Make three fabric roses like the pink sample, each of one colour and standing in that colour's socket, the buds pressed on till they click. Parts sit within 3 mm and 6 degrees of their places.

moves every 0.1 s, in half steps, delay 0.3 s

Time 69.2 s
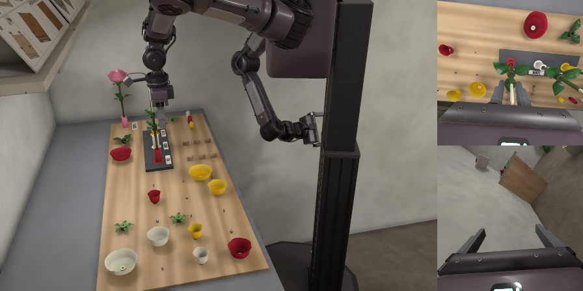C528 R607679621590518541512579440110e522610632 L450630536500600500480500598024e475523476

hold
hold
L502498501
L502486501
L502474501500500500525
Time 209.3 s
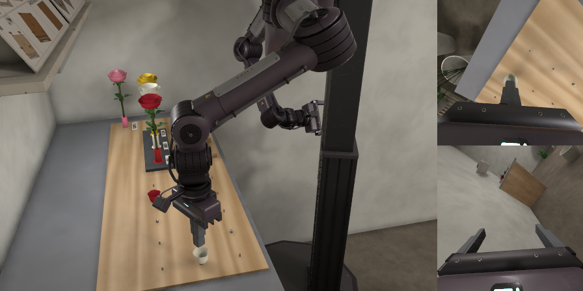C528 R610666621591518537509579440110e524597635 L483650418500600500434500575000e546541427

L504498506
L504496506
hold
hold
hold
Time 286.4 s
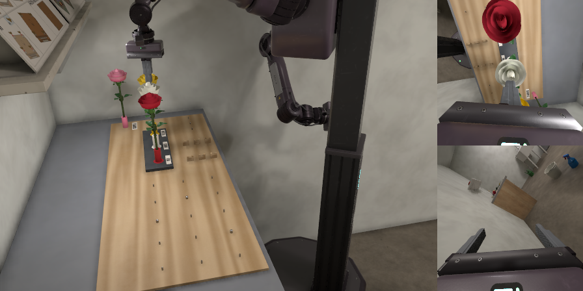C528 R631666617597518518497579439110e551598649 L438603564500600500400500505000e468513500

hold
L504490502
L504482506500502500540
L505476504500508500500
L506476501500518500500
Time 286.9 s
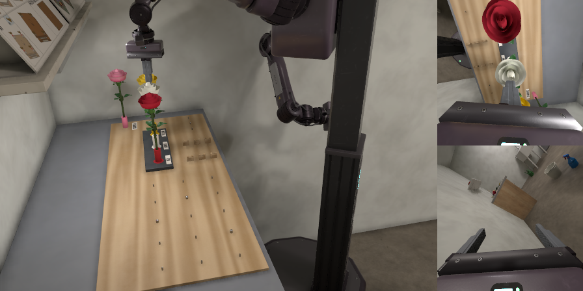C528 R631666617597518518497579439110e551598649 L438603564500600500400500505000e468512500

L507478499500528500500e506482507
L510482498500534500500
L512484498500536500500
L512486497500538500500
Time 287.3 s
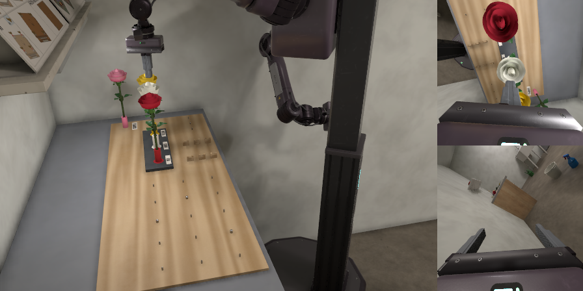C528 R631666617597518518497579439110e551598649 L439598565500600500402500518016e469509500

L515486495500538500500
L515486495499538502500
L514486497499538502500
L516486498500536500500
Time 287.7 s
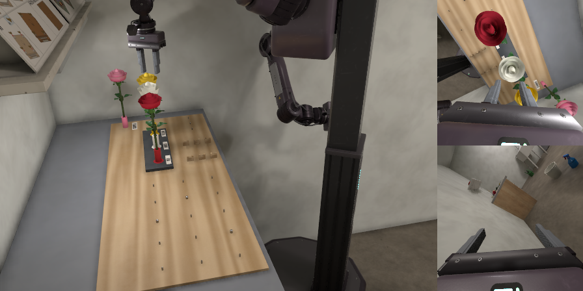C528 R631666617597518518497579439110e551598649 L441595565500600500411500546040e471507499

L516484498500536500500e508482501
L515486495500538500500
L515486495500538500500
L517486496500536500500
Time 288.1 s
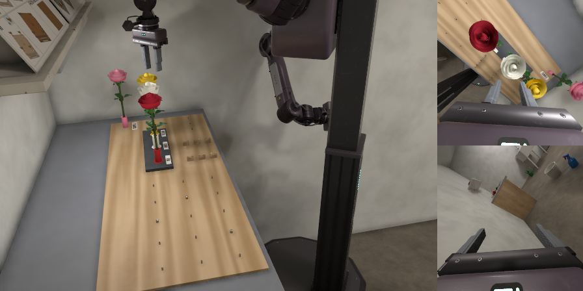C528 R631666617597518518497579439110e551598649 L444592564500600500428500569040e472504497

L516486498500536500500
L516488498500538500500
L517488496500536500500
L515488495500532500500
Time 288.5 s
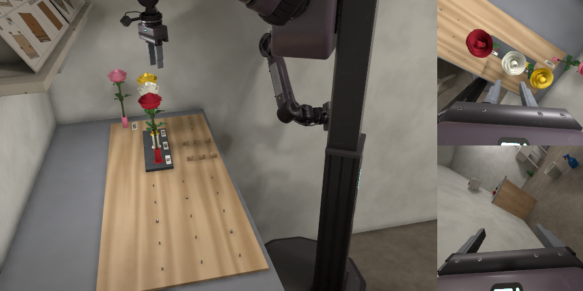C528 R631666617597518518497579439110e551598649 L447589563500600500450500587040e474501496

L512488497500528500500
L512490498500524500500
L507494499500514500500
hold
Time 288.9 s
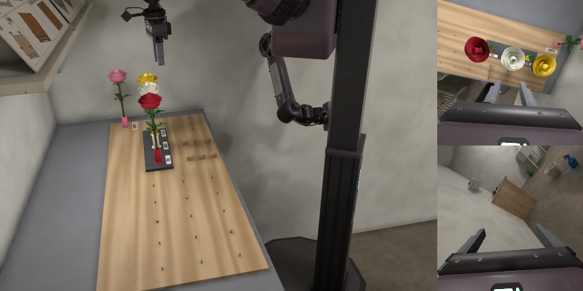C528 R631666617597518518497579439110e550598649 L449587563500600500474500596040e475500495

hold
hold
L504498500
hold
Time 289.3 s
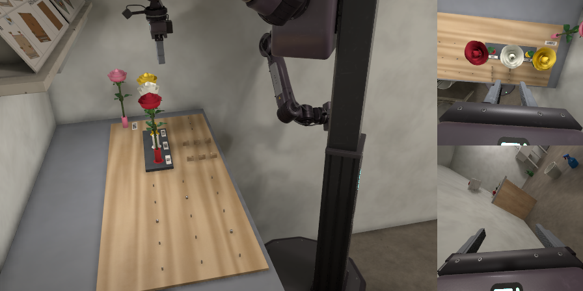C528 R631666617597518518497579439110e550598649 L450586563500600500480500598040e475500494

hold
hold
L492500508500490500460
L485500515500480500500e494498525
L477506523500472500500e491498535
